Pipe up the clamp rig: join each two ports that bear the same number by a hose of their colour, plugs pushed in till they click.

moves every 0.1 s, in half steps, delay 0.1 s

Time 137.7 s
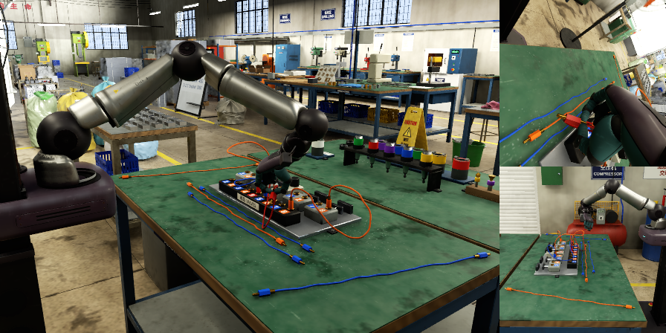C516 R515590511518594529413500550000t516537606i520553608m507545563r490543556l478542551e459504516

R506444583535534476500
R506454593534532475500
R507462603533532473500
R508474615533532473500
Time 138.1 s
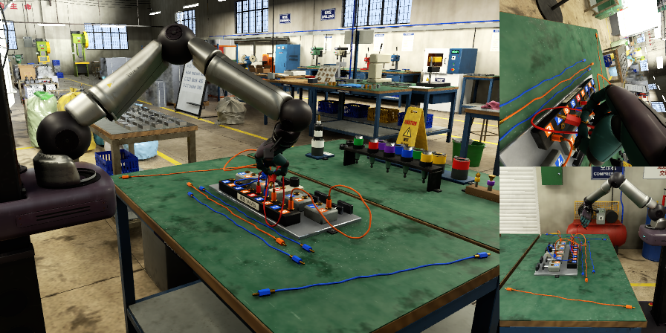C516 R517582526535584541424501565000t516537606i520553608m507545563r490543556l478542551e451495518

R510484626531534472500t503514493i502487492
R511490633530534470500t503516491i502485490
R512494638527534467500t503518489i503483488
R510494639525534467500t504521487i504481486
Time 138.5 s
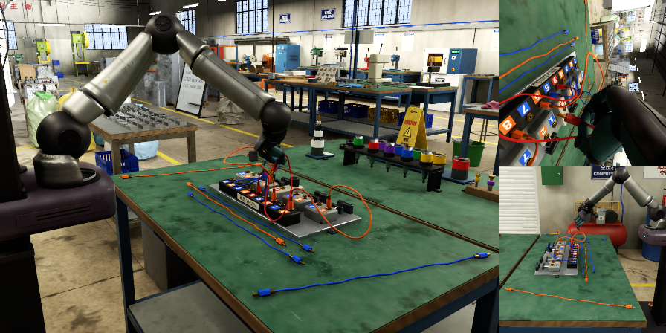C516 R520580543553572545435500576000t517537606i519553608m507545563r490543556l478542551e445490520

R512494640525534467500t505523485i505479484
R512496640523534465500t505525483i505477482
R512498640522534464500e456510554
R512508640519534464500t505525482
